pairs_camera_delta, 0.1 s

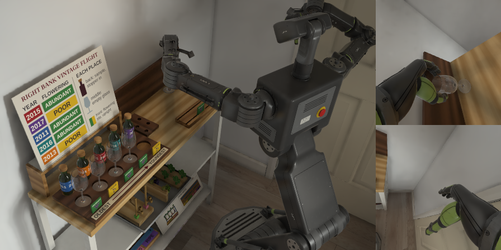R 463 -407 1941, -4 76 65, -35 -62 70, 96, tips 15 -12 123, 21 106 124, 4 106 125, -13 107 122, -28 104 102. L -88 -287 2054, -29 67 69, -30 62 -73, 59, tips 15 -10 124, 23 -84 126, 7 -84 126, -10 -40 66, -21 -39 60. Base. Camera 1256, 4 -76 -65

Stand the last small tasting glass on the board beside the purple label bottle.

R: position x=+0 y=+0 z=+0 rotation rx=+0.0 ry=+0.1 rz=-0.1 | L: position x=+0 y=+6 z=+4 grip=-8 thumb thumb_x=+0 thumb_y=-4 thumb_z=+0 index index_x=+0 index_y=+3 index_z=+0 middle middle_x=+0 middle_y=+5 middle_z=+0 ring ring_x=+0 ring_y=+0 ring_z=+0 little little_x=+0 little_y=+0 little_z=+0 | base forward=+0 left=+0 turn_left=+0.0
